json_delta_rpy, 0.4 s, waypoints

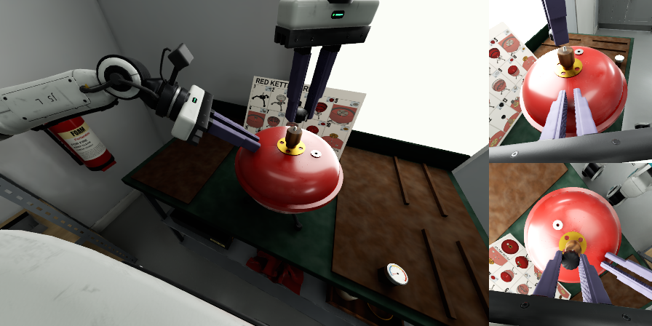R 474 22 332, 1 0 -100, -58 81 0, 30. L 433 107 260, 31 -77 -56, -93 -38 -1, 13. Base. Camera 145 27 500, 66 23 -72, 33 -94 0

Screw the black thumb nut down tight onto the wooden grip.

{"right": {"position": {"x": -5.8, "y": 1.6, "z": -7.1}, "rotation": {"roll": -0.1, "pitch": 0.2, "yaw": 4.4}, "grip": 0.15}, "left": {"position": {"x": 0.2, "y": -0.8, "z": -7.0}, "rotation": {"roll": 0.7, "pitch": 0.5, "yaw": 0.0}}}
